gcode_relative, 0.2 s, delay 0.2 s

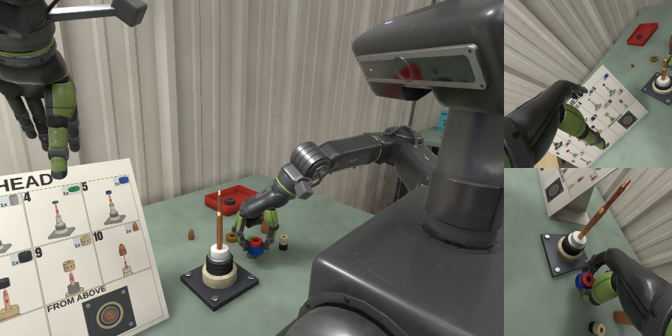R 386 -92 61, 0 0 -100, 75 66 0, 31, tips 14 23 124, 24 68 126, 6 69 125, -10 43 56, -22 42 51. L 411 245 318, 2 0 -100, -94 34 -1, 96, tips 15 12 123, 21 -106 124, 4 -106 125, -13 -107 122, -28 -104 102. Base. Camera -25 335 429, 68 -67 -30, -70 -72 3

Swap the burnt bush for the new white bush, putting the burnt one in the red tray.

T1 G91 G1 X0.2 Y-2.4 Z-0.2 A0.0 B0.0 C0.0 S15.9
